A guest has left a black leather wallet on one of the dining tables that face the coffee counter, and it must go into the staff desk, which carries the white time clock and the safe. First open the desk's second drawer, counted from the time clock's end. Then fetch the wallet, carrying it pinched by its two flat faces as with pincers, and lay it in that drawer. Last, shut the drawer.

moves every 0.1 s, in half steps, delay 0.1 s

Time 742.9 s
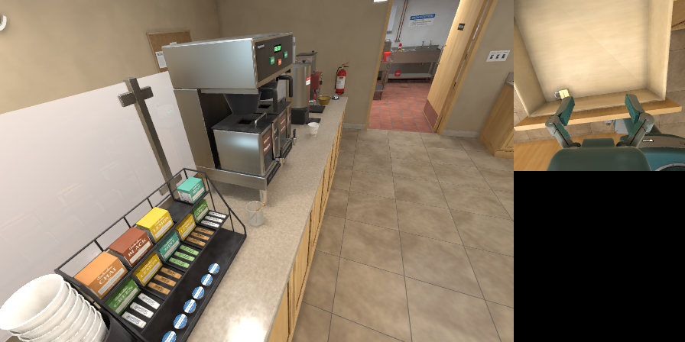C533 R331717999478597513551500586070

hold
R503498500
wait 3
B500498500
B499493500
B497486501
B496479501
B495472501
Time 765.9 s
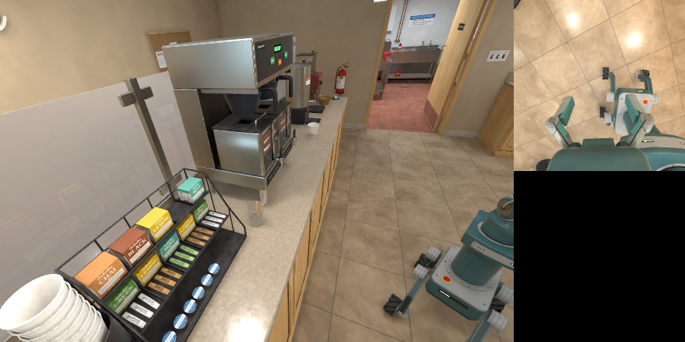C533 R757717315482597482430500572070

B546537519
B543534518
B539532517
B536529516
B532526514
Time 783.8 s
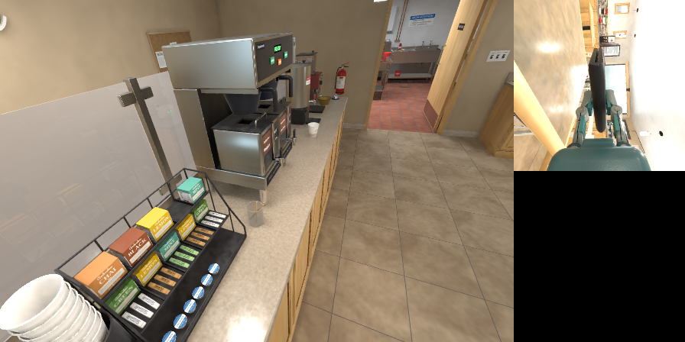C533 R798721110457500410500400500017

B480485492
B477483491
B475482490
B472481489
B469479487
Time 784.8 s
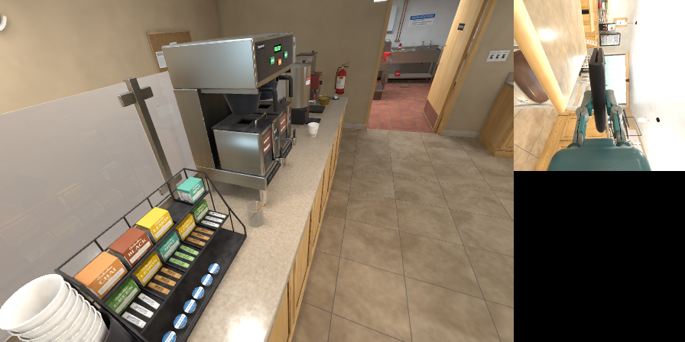C533 R782721145450500414500400500017

B454469482
B452468481
B451466480
B449465479
B447464478
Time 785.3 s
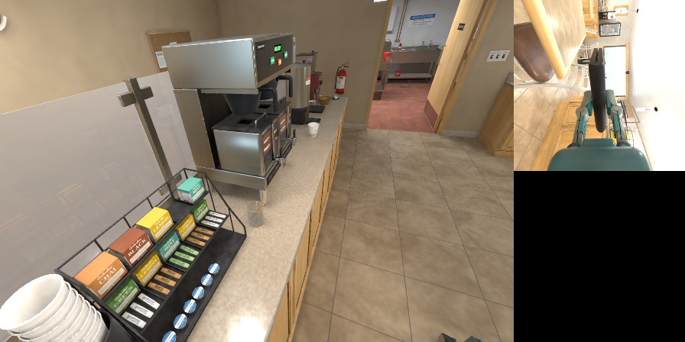C533 R771721175443500418500400500017

B445463478
B444462478
B443461477
B442460476
B441459476
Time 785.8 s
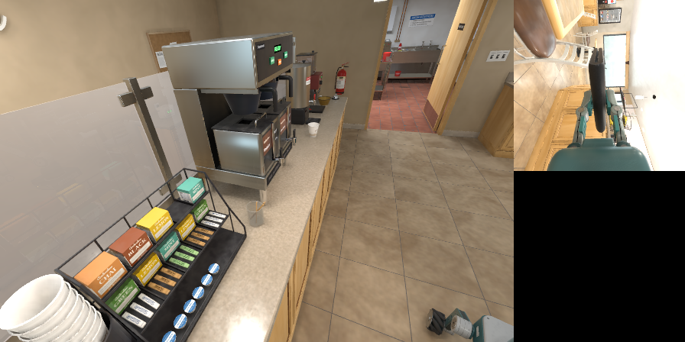C533 R762721211437500423500400500017

B440459476
B439458475
B437458475
B436457475
B437457475
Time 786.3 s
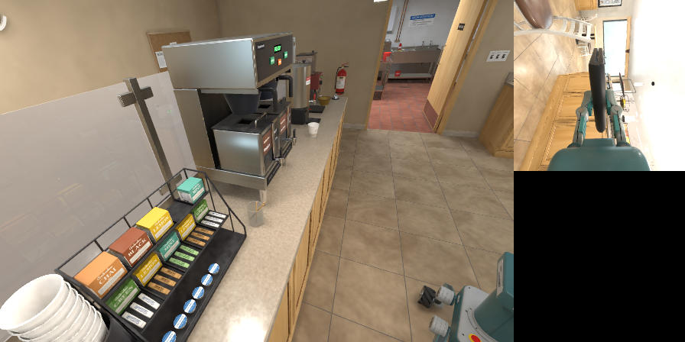C533 R755721251430500429500400500017

B437457474
B436457474
B436457474
B436457474
B437457475
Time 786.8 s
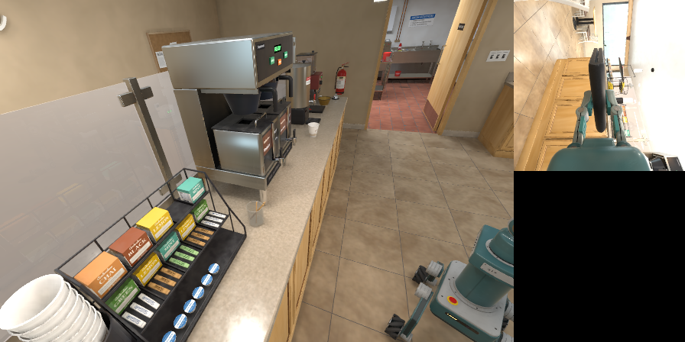C533 R751721294423500436500400500017

B437457475
B437457475
B438458475
B439459475
B440459476
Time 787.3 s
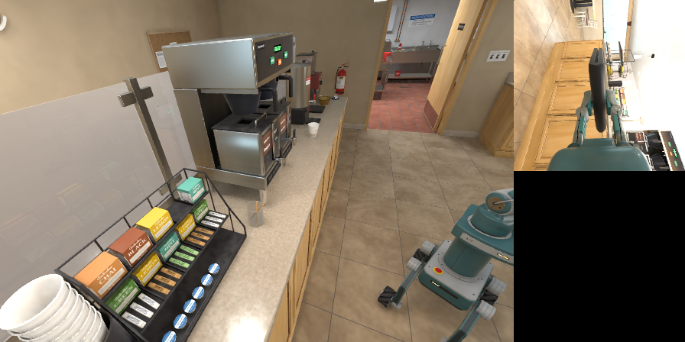C533 R752721336417500444500400500017

B441460477
B443461477
B444461477
B445462477
B446463478
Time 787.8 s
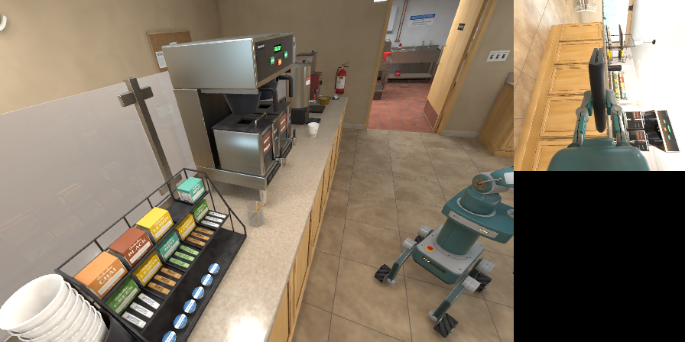C533 R757721374413500451500400500017

B448465479
B450466480
B452467481
B454468482
B456470482
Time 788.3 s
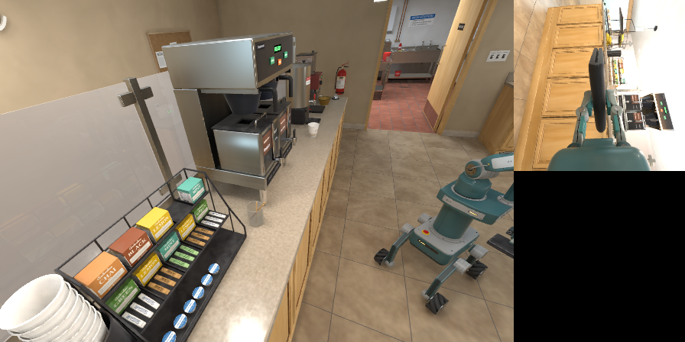C533 R763721407409500458500400500017

B459472483
B461473484
B463474485
B466476486
B468478487
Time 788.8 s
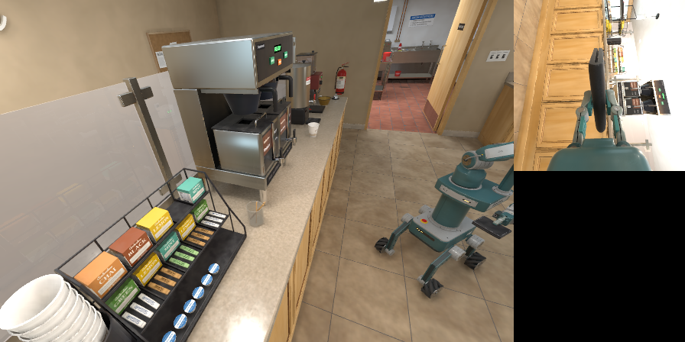C533 R770721433407500463500400500017

B471480488
B473481489
B476483490
B479485492
B482487493
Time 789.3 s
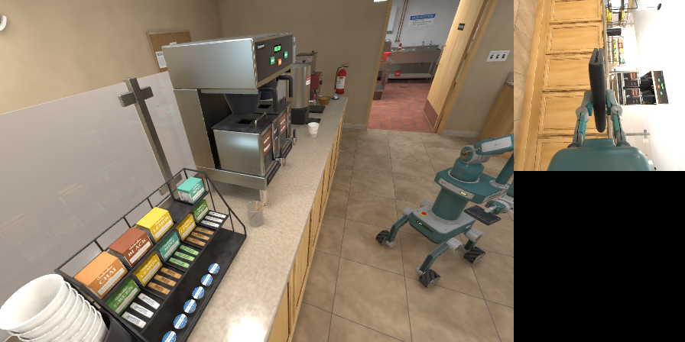C533 R776721451405500467500400500017

B485489494
B487491495
B490494496
B493496497
B497497498
